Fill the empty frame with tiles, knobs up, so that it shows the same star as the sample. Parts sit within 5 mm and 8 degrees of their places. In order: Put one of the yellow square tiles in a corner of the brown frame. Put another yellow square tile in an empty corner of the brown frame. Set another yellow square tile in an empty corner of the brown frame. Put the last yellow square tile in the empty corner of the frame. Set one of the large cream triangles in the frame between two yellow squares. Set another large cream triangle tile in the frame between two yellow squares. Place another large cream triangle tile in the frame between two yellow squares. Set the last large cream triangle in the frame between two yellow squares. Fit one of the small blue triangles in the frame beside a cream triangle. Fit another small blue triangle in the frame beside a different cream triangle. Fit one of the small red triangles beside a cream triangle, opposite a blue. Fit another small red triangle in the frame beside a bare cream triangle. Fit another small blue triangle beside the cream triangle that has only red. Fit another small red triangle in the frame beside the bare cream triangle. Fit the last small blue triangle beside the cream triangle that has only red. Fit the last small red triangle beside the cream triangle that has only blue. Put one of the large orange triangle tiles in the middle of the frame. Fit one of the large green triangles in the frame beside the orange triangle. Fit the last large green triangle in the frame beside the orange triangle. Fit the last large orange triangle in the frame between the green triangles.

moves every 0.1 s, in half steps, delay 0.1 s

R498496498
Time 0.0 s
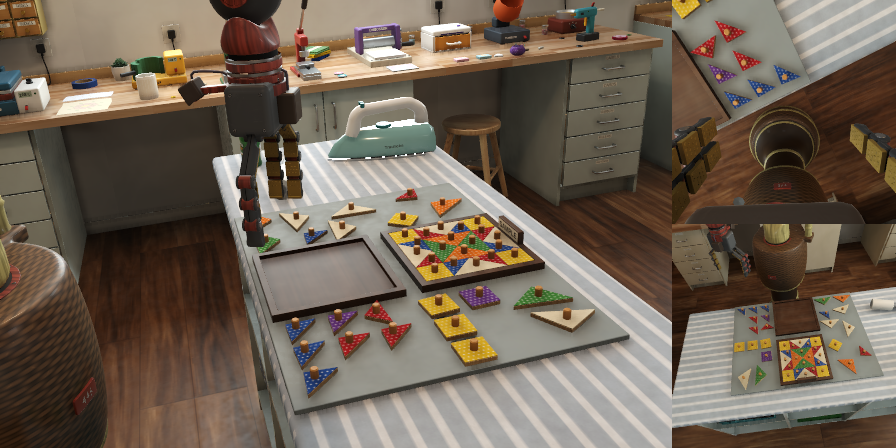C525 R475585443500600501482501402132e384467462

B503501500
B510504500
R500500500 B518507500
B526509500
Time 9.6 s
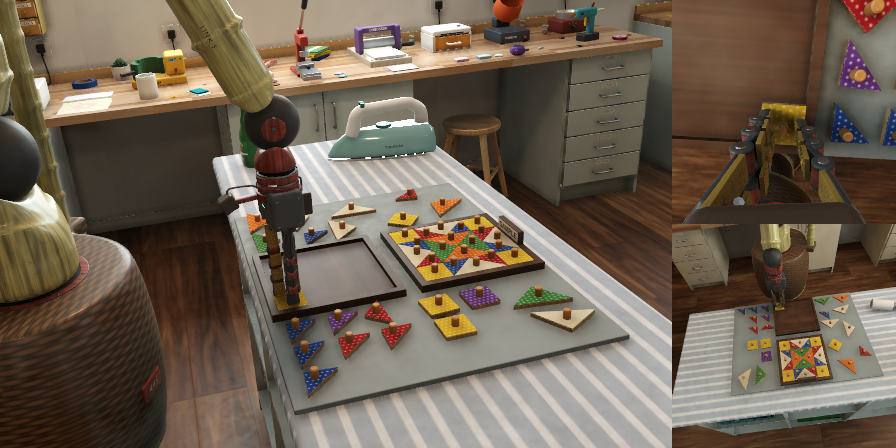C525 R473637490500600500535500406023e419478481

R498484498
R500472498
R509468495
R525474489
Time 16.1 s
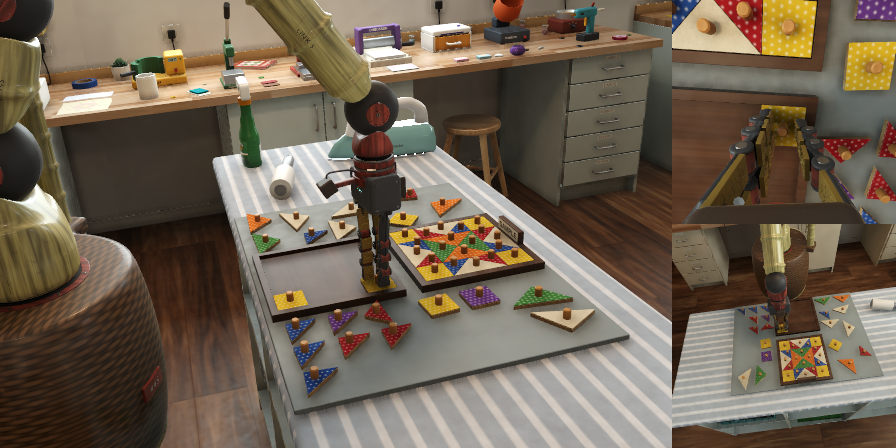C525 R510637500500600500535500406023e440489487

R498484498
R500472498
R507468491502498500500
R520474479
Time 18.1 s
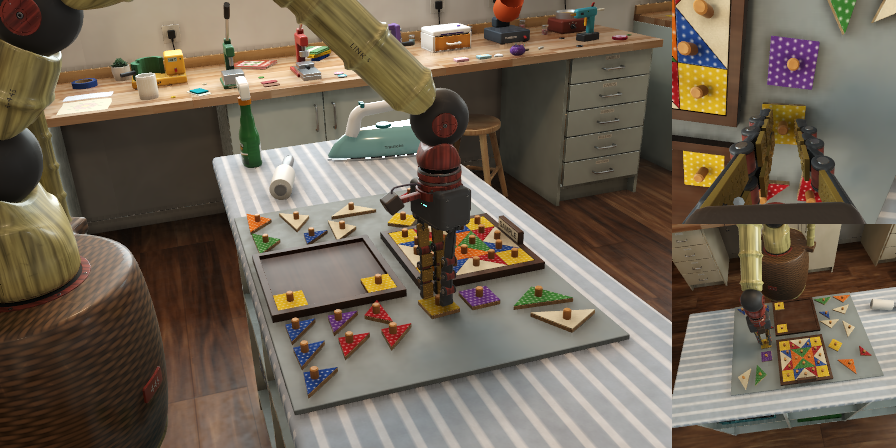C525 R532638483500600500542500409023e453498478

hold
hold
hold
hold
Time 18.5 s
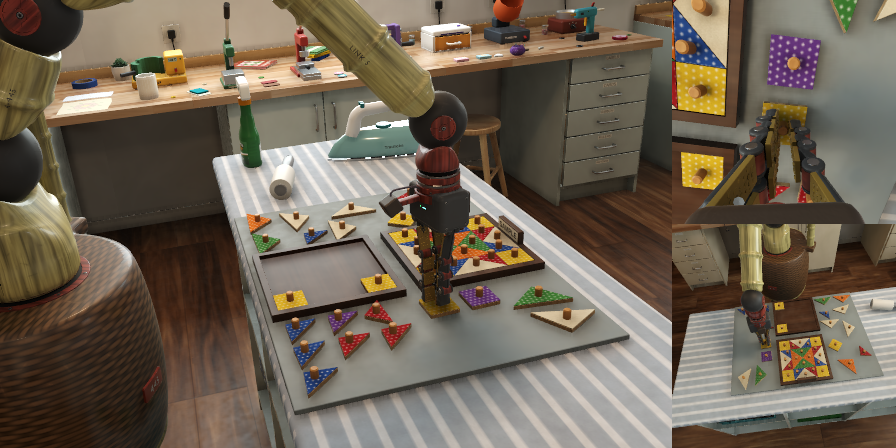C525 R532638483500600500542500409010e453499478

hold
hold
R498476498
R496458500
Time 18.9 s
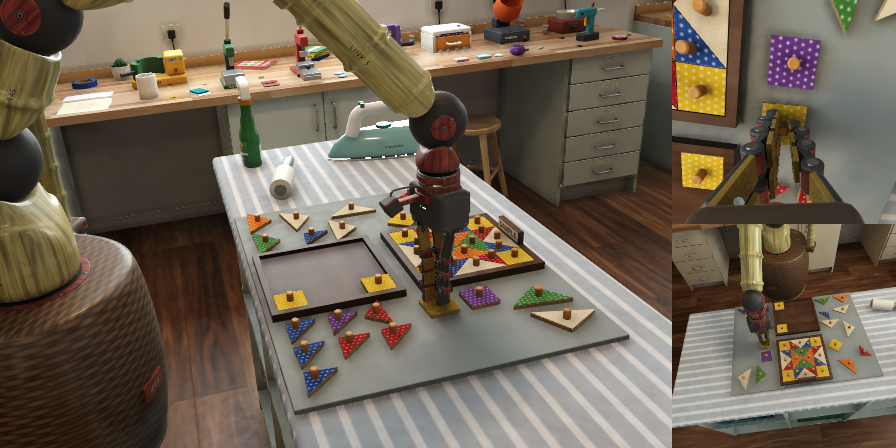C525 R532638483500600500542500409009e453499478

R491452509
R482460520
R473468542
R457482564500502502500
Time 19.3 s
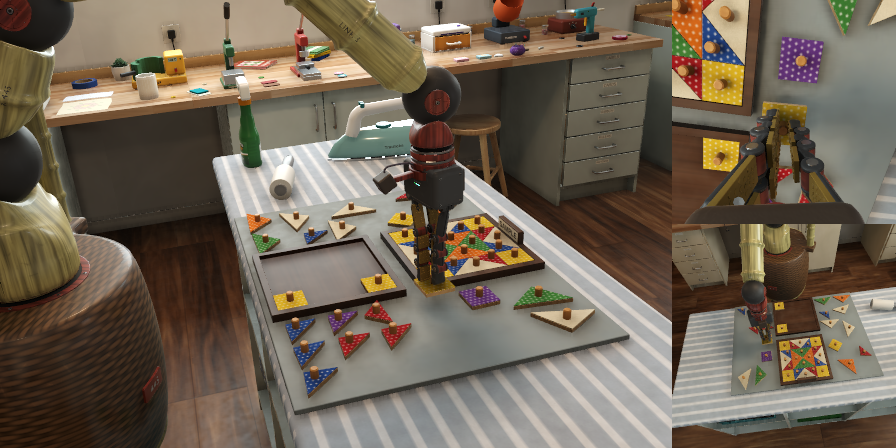C525 R530629486501600500542500409008e448493479

R447490581
R443496592500502500500
R439496594502504500500
R439496592
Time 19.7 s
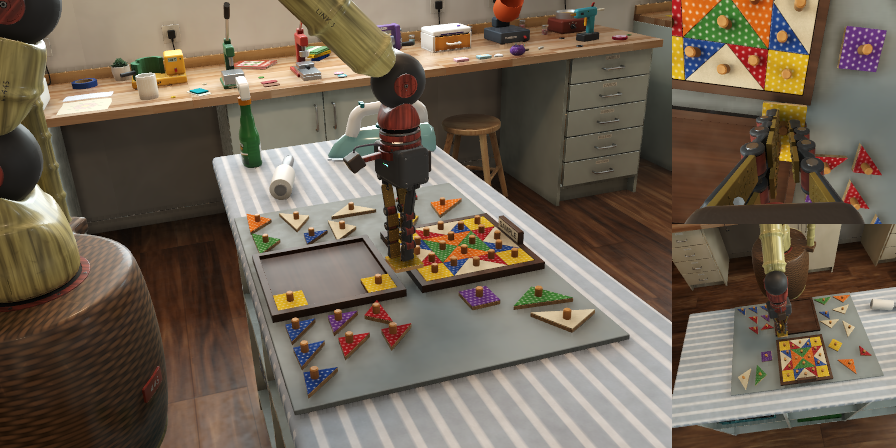C525 R519628505501600499541499409008e442489488

R441498592502502500500
R441500592502504502500
R446502583
R452504570
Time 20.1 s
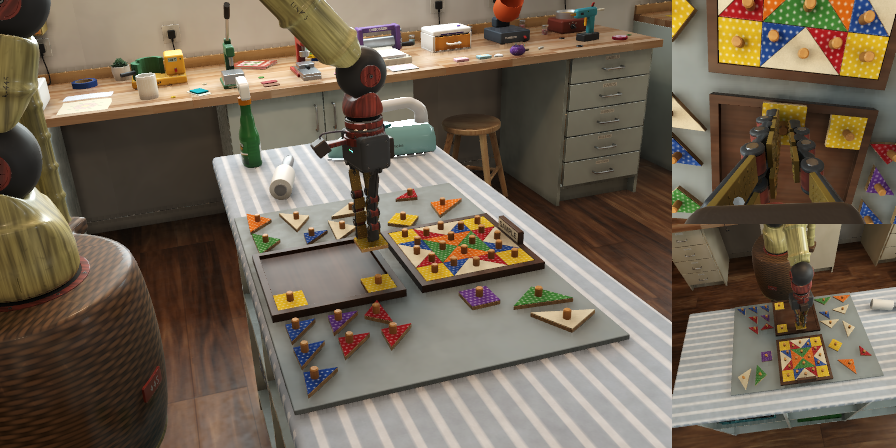C525 R506628525501600499538499408008e435486497

R466506550502502500500
R478504533
R490502513
R496498502
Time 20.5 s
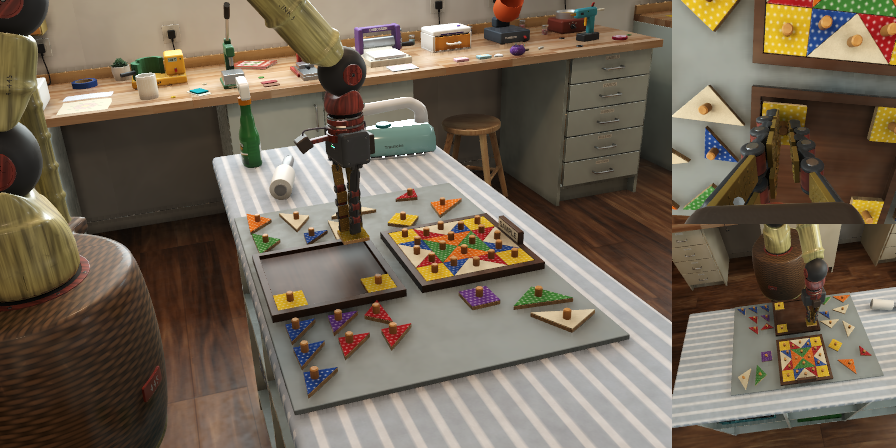C525 R499630536501600500537500407008e432486502

R498496498
hold
R498498498
R498508500
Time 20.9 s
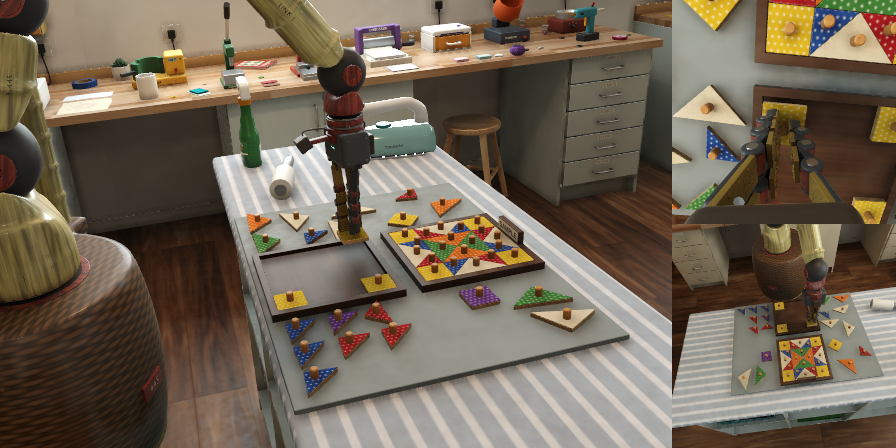C525 R499630536500600500537500407008e432486503

R496518500
R496522498500498500500
R498520498
R498514498
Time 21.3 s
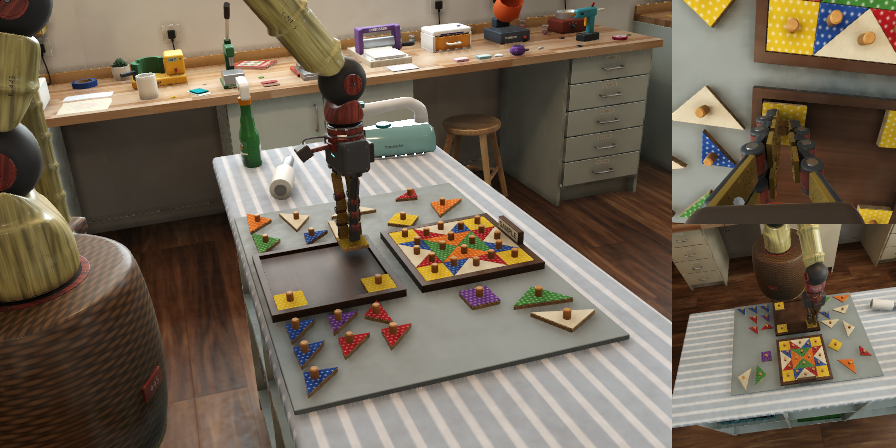C525 R499635536500600500538500407008e434488504

R500508500
R500502504
R500498504500500500514
R500498502
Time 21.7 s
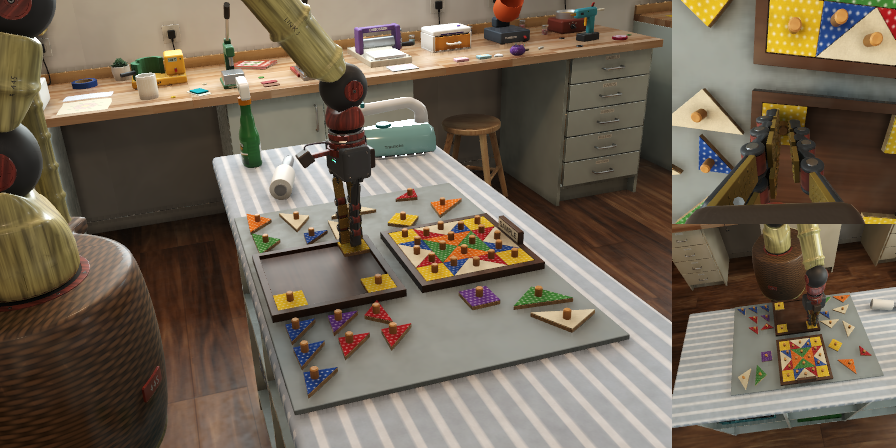C525 R499637537500600500538500407008e435490505

hold
hold
hold
hold
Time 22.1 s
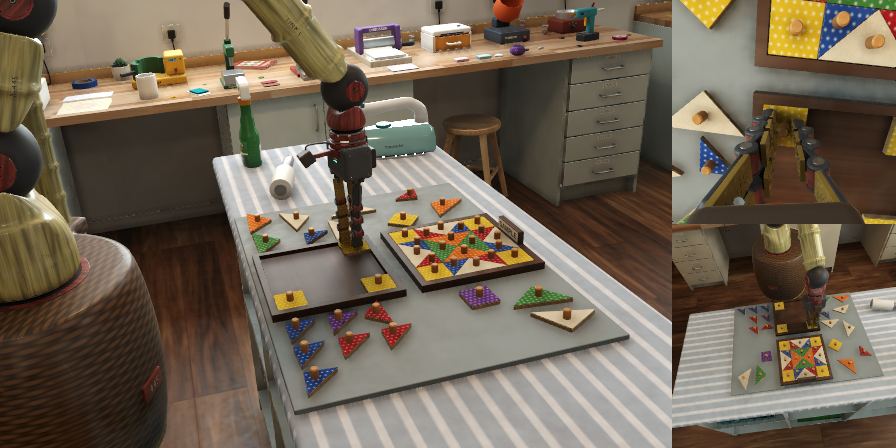C525 R500637537500600500538500407020e435490505

hold
hold
hold
hold
R498484498
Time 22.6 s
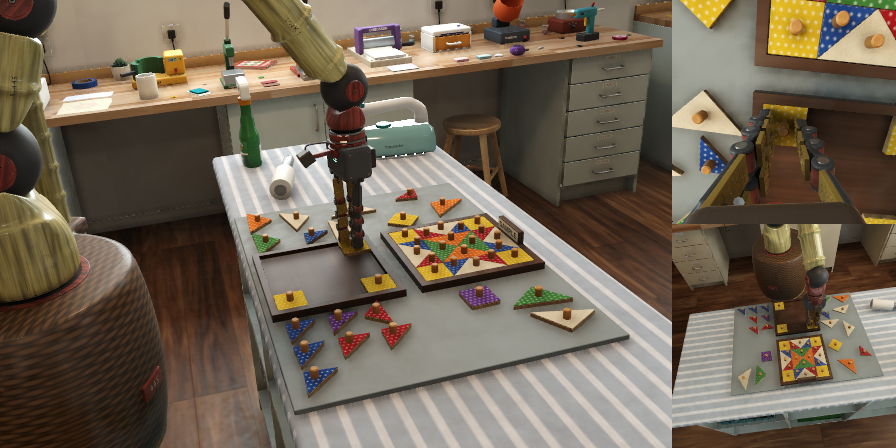C525 R500637537500600500538500407023e435490505

R500472500
R510468513
R524472529
R551482558500498500500
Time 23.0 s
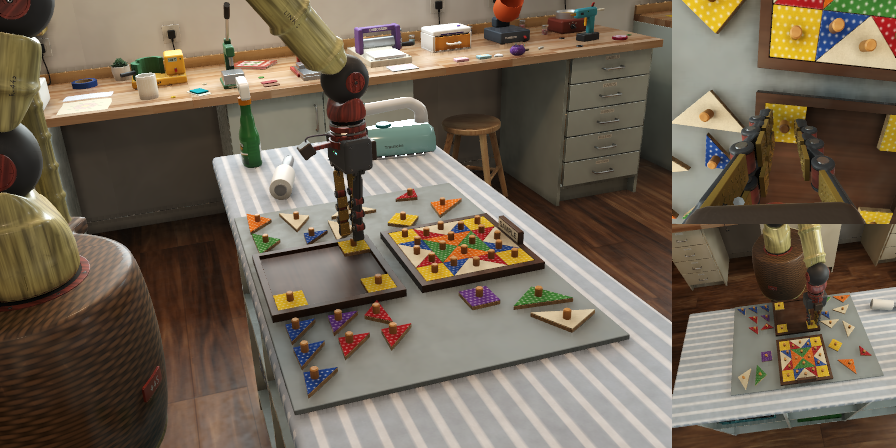C525 R501633538500600500538500407023e434489505

R575490584500496500500
R584498595500496500500
R581502591500496498500
R561504569502496498500
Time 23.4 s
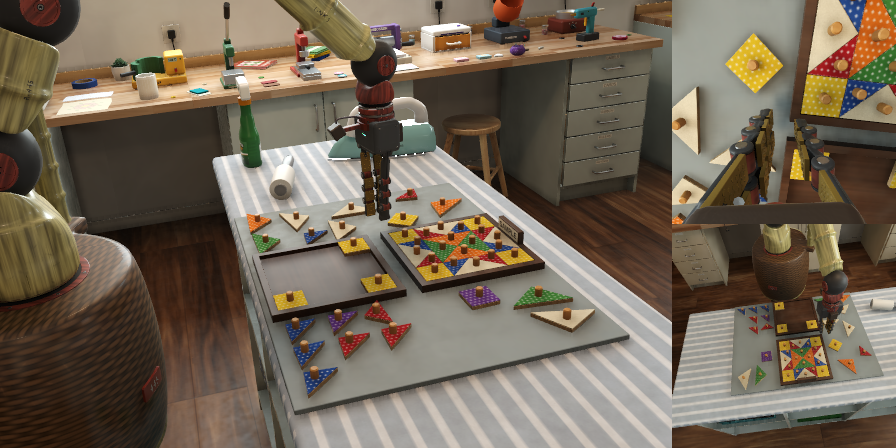C525 R516631555499600500540500408023e443498513

R538502544
R516498518
hold
hold
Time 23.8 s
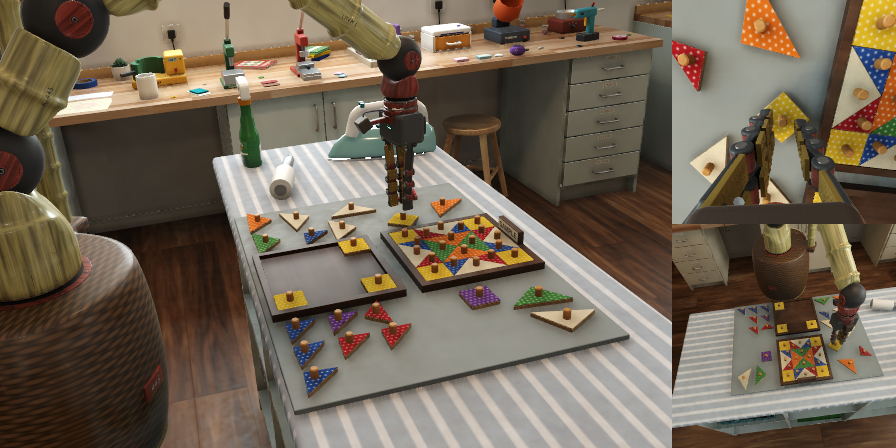C525 R526632566500600500542500409023e449506519

hold
hold
R498508500
R496518500
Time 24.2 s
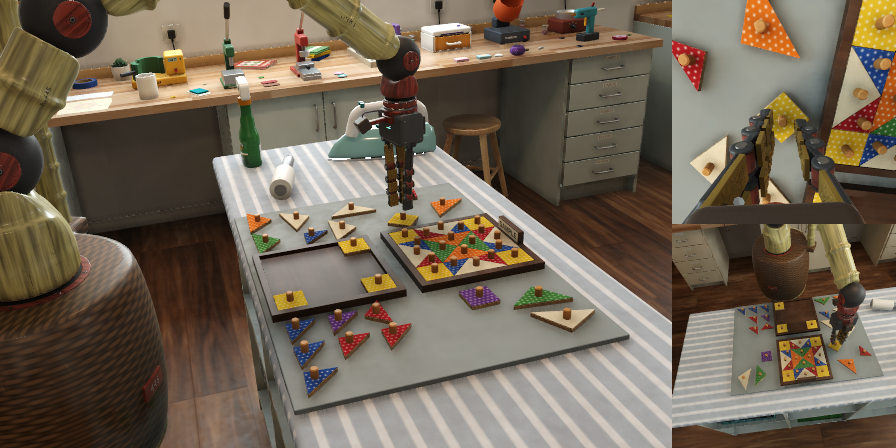C525 R525632566500600500542500409023e449506519

R496522498
R498518498500500500477
R498510498
R496504498
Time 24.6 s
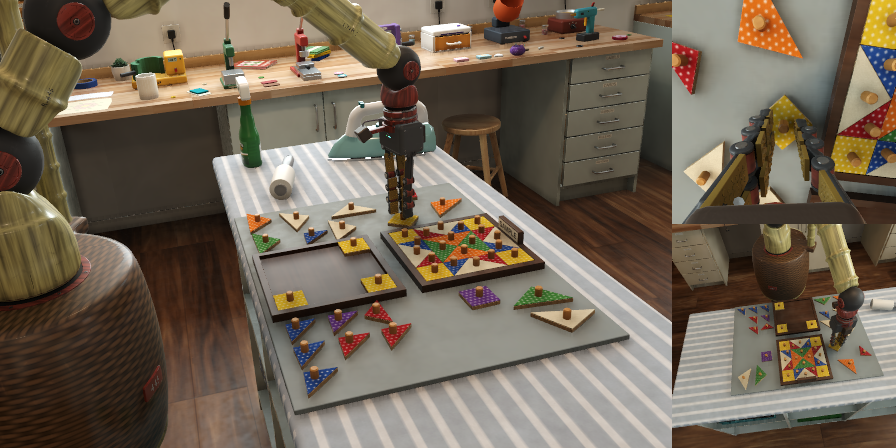C525 R525637566500600500542500409023e450509520

hold
hold
hold
hold
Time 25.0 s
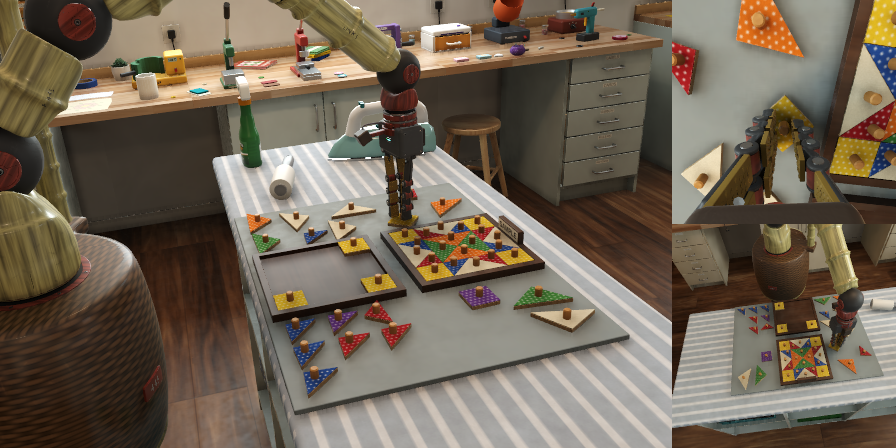C525 R525638566500600500542500409012e450509521

hold
hold
R498476498
R496458497
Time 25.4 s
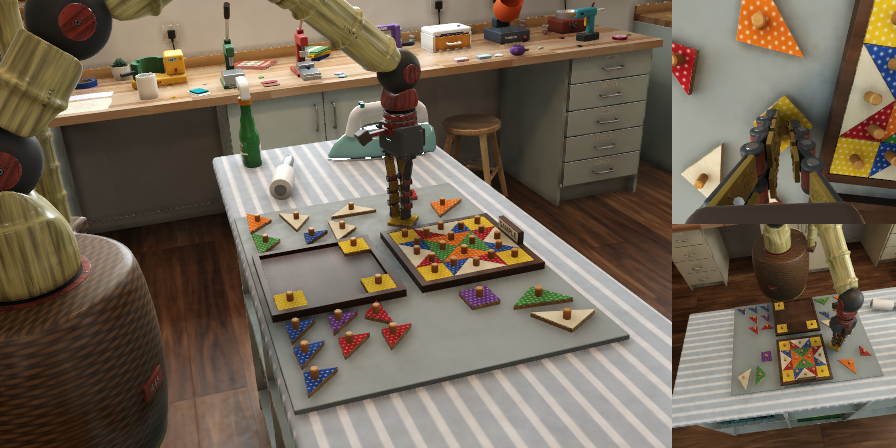C525 R525638566500600500542500409009e450509521

R487450492500496500500
R472458481500490500500
R448470466500484500500
R422480451500476500500
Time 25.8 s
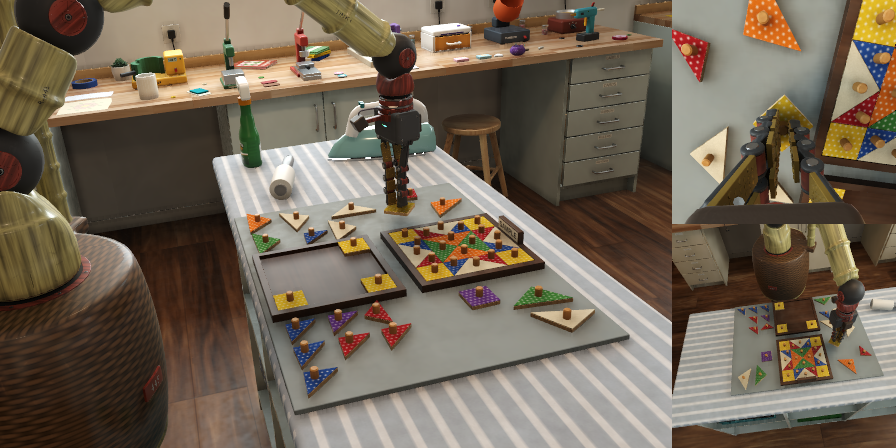C525 R523630565500600500545500411009e446502518

R402488437500468500500
R391494431498464502500
R387498429498464502500
R389498429498464502500
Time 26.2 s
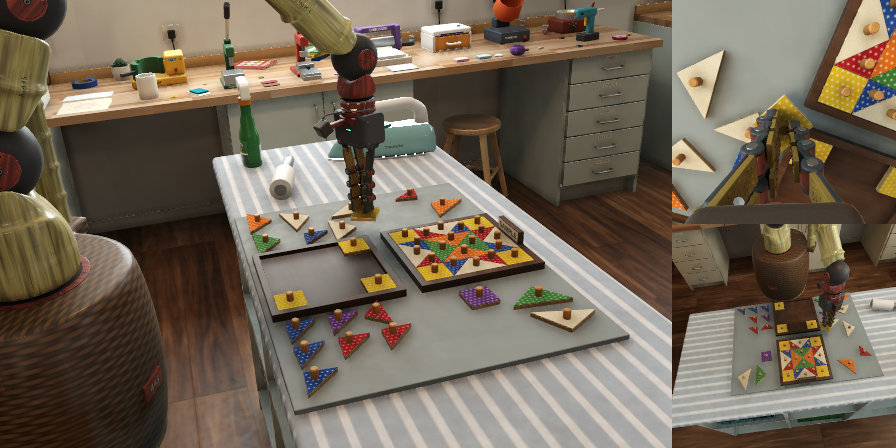C525 R503628552501600501564500423009e433489510

R388498427498464502500
R389500429498464502500
R398502436498468502500
R413504446498472502500
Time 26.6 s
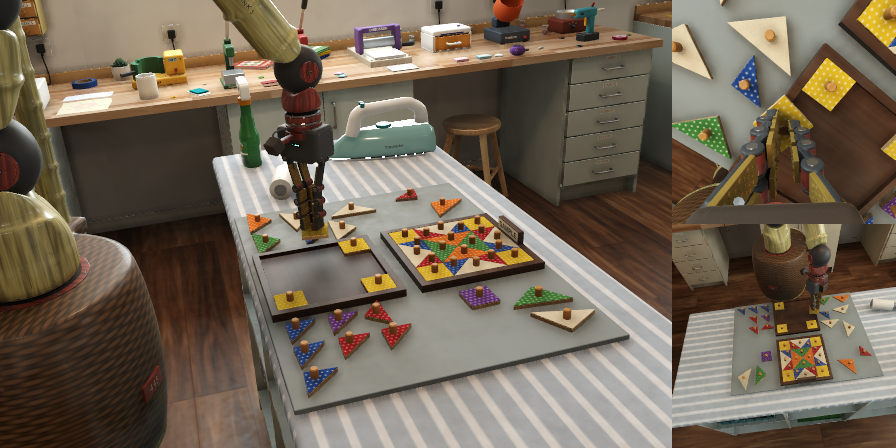C525 R479628536501600500582499443009e418479501

R439506459498480502500
R461506475500486502500
R480504486
hold
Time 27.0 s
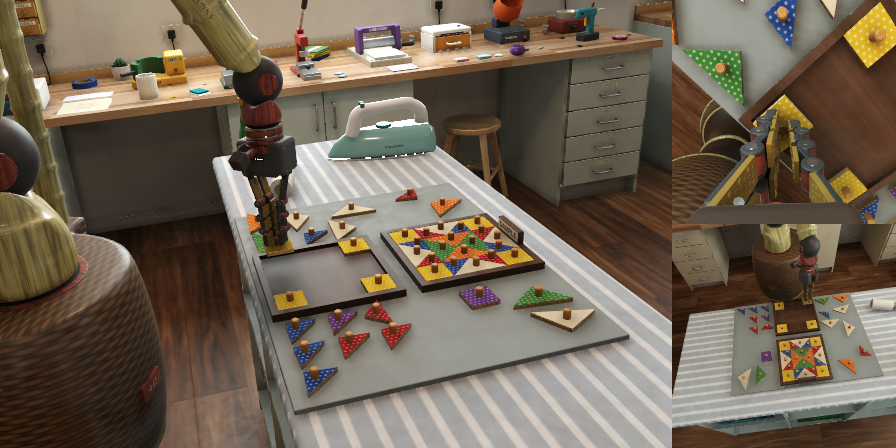C525 R464630527501600500590500457009e411476496

hold
hold
R496506500500502500500
R496518500
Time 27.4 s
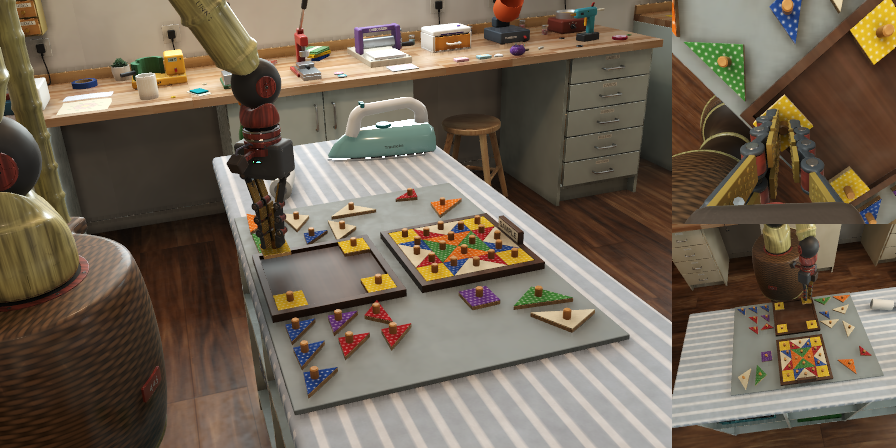C525 R464630527500600500591500458009e410476496

R498524500500502500500
R498520498
R498514498
R496508498
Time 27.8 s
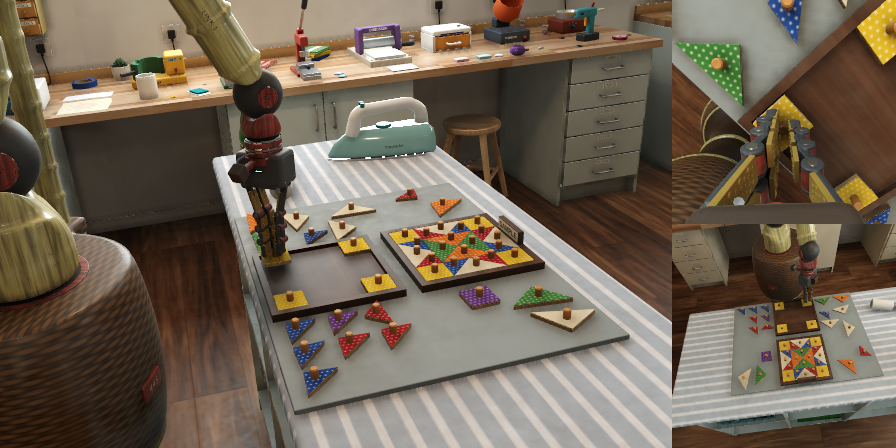C525 R464635527500600500590500456009e414478498

R492504501
R492500501500500500514
R494498501500500500500
hold
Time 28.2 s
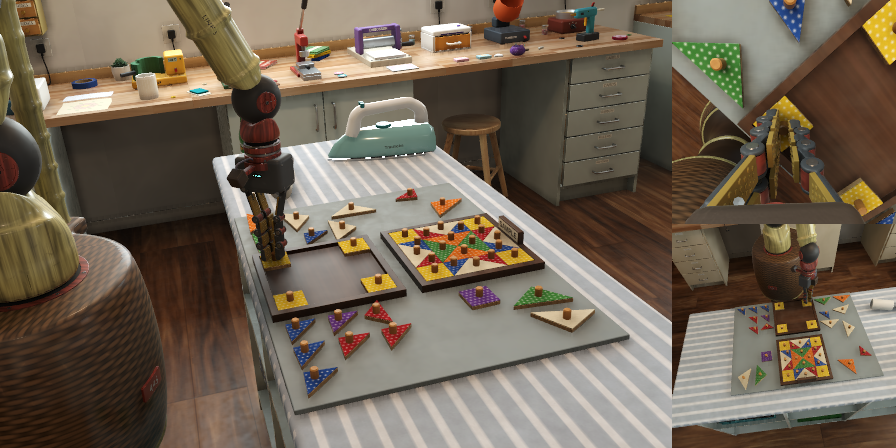C525 R463637527500600500590500456008e414479498

hold
hold
R498498498
hold
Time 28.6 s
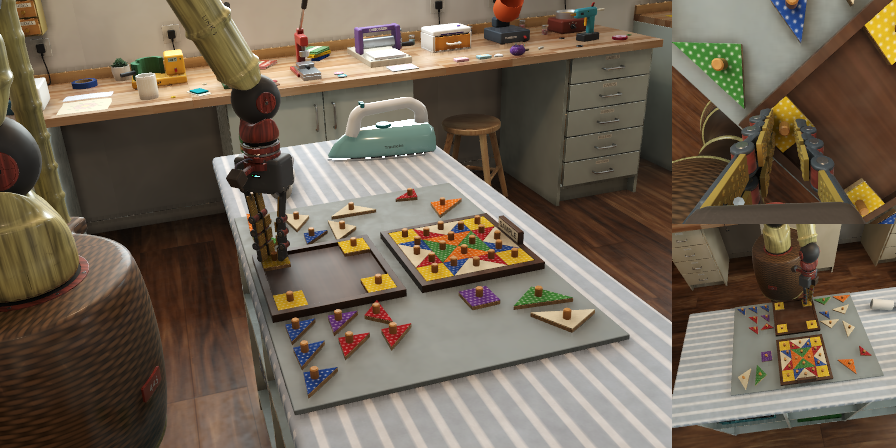C525 R463637528500600500590500456023e414479499

hold
hold
R498484498
R498472500
R499468510
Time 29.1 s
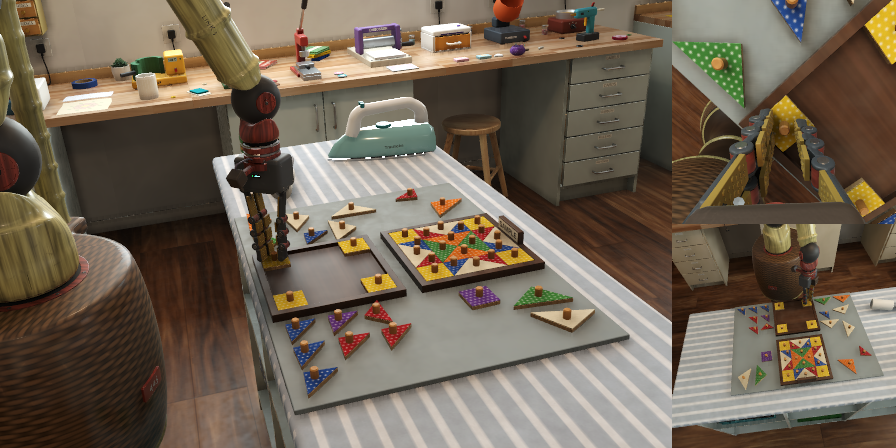C525 R463636527500600500590500456023e414479498

R501472524
R508480549
R513488571
R513494591
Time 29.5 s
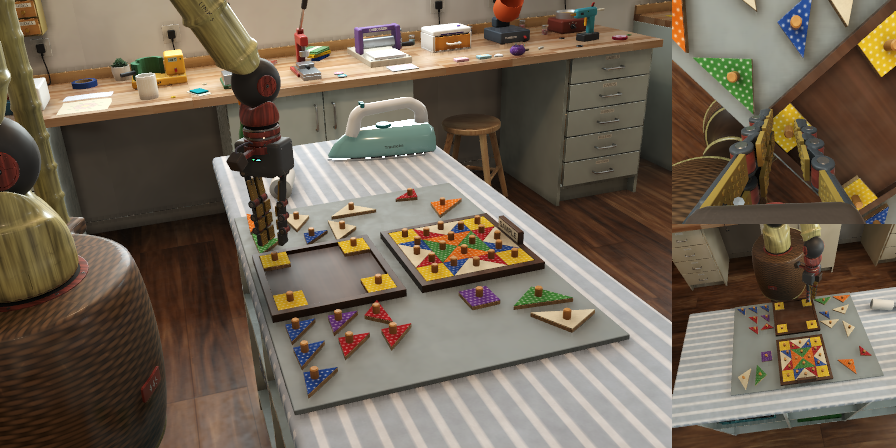C525 R464631533500600500590500456023e412477499

R514496601500498500500
R515496605
R514498603
R513502593
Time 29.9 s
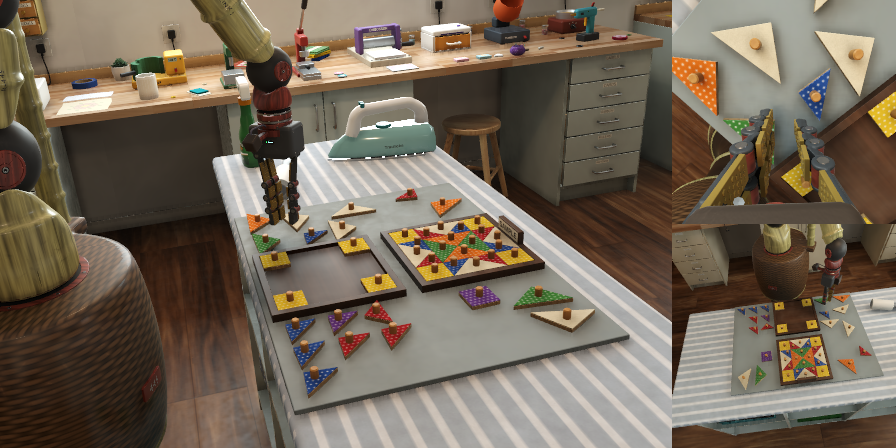C525 R467630555500600499590500457023e415482511

R512504581
R507504558
R504504536
R502500516
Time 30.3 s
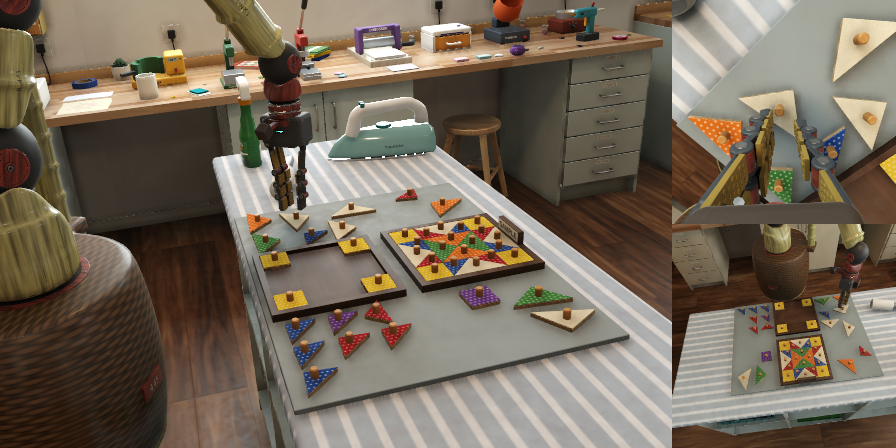C525 R470632573500600499590500457023e419487521

hold
hold
hold
hold
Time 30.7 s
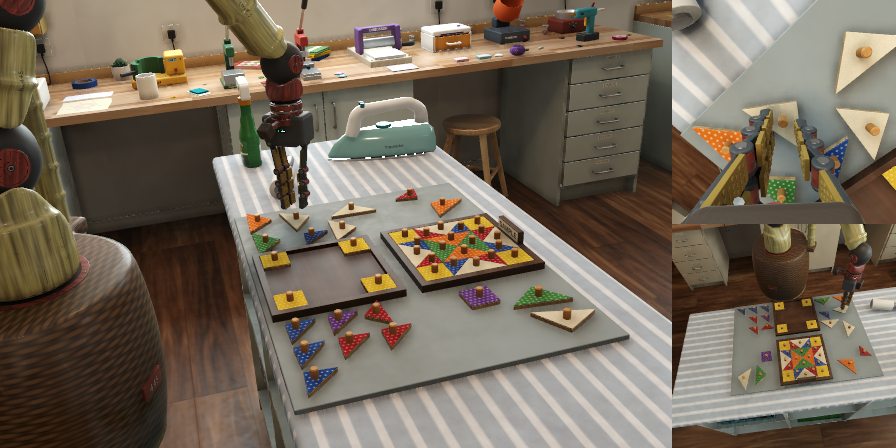C525 R470632576500600500590500457023e419488522

R498508498
R496518498
R496522498
R498518498502500498477
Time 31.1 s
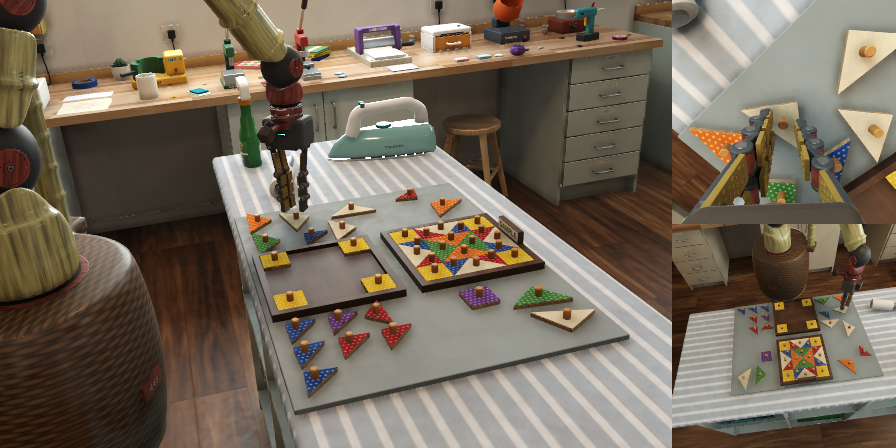C525 R470635576500600500590500457023e420489523

R498512496
R498504496
Re514504512
hold
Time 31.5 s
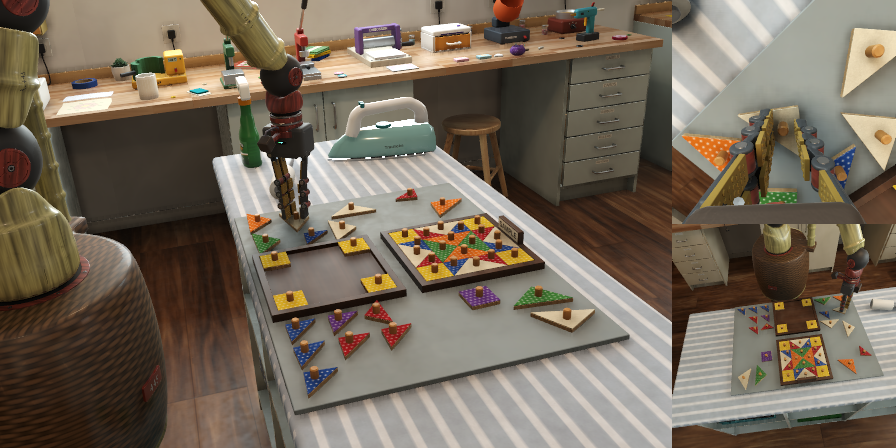C525 R470638576501600500590500457023e421491524

hold
R498496500500500500500
hold
hold
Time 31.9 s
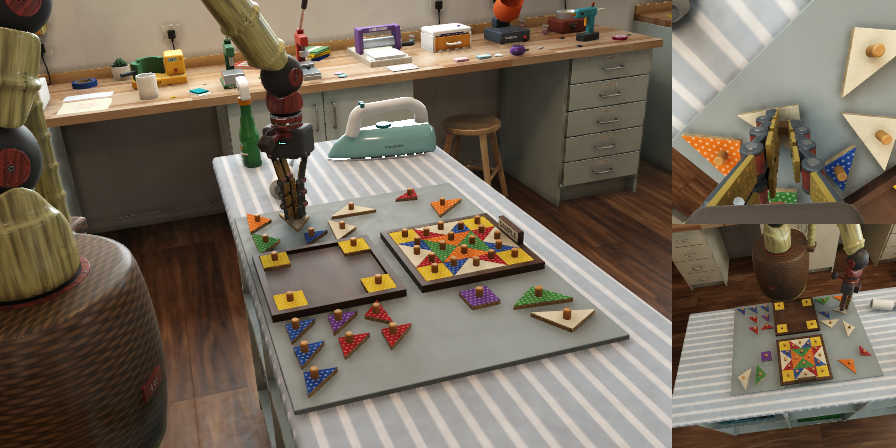C525 R470638576500600500590500457009e421490524

R498476498
R498458496
R499452492500506500500
R500460484500516500500
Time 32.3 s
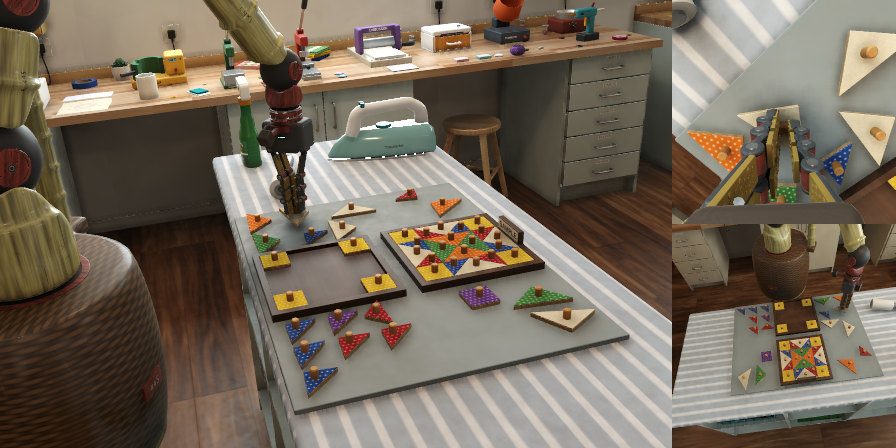C525 R470634576500600500590500457008e420488522

R505472473500532500500
R508482463500544500500
R510490452500556500500
R511494444500564500500
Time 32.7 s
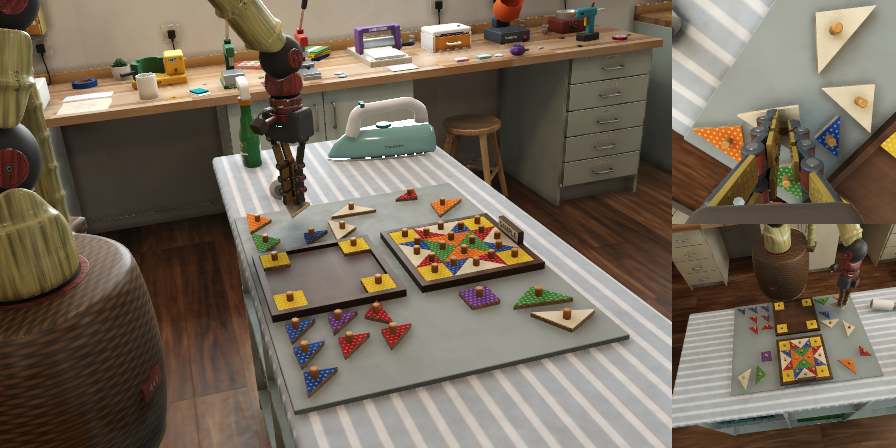C525 R472628570500600500579500438008e418484518

R509496444500566500500
R509496444498566500500
R509498442498566500500
R511498444500566498500
